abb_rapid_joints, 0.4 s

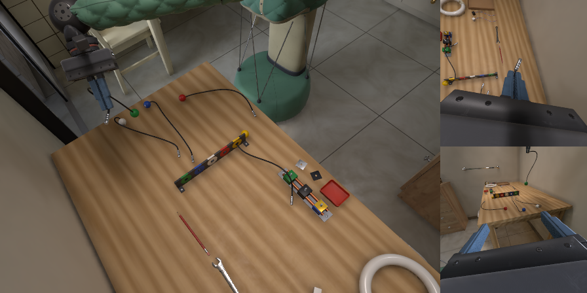R joints 33 68 -28 123 -53 36 -59, 680 -248 948, 35 92 -15, 93 -32 18, 110. L joints 120 24 -120 61 -103 93 94, 1039 350 1131, 29 65 -71, 91 -41 0, 4. Torso joints 476. Camera 1080 892 1642, -27 -43 -86, -74 66 -10
T_ROB_R: MoveAbsJ [33.2,67.9,-28.1,122.6,-52.6,36.1,-58.9], vmax, fine, tool0;
T_ROB_R: g_MoveTo 110.0;
T_ROB_L: MoveAbsJ [120.4,24.3,-120.0,61.1,-103.4,93.4,93.9], vmax, fine, tool0;
T_ROB_L: g_MoveTo 3.8;
Set_torso [476.2];

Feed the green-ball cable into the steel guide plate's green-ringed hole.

T_ROB_R: MoveAbsJ [33.3,67.9,-28.2,122.7,-52.7,36.2,-58.9], vmax, fine, tool0;
T_ROB_L: MoveAbsJ [120.4,24.4,-120.0,61.1,-103.4,93.4,93.9], vmax, fine, tool0;
T_ROB_L: g_MoveTo 0.0;
